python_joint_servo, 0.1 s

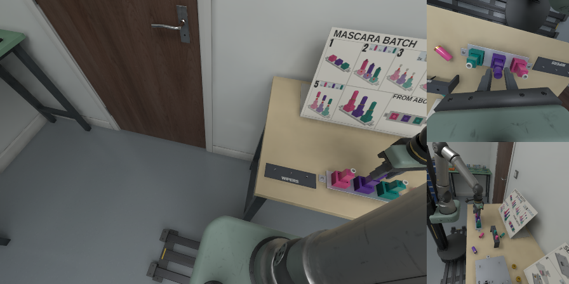R joints 19 4 -18 128 2 48 -57, 329 -210 952, 0 1 -100, -32 95 1, 27. Torso joints 460. Base. Camera -1 169 1458, 51 14 -85, 27 -96 0
arm.servo_j([0.334, 0.074, -0.307, 2.231, 0.035, 0.844, -0.989])
arm.gripper.move(0.027)
torso.move(0.460)
base.move(0.000, 0.000, 0.000)

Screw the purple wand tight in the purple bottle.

arm.servo_j([0.361, 0.074, -0.278, 2.230, 0.029, 0.846, -1.480])
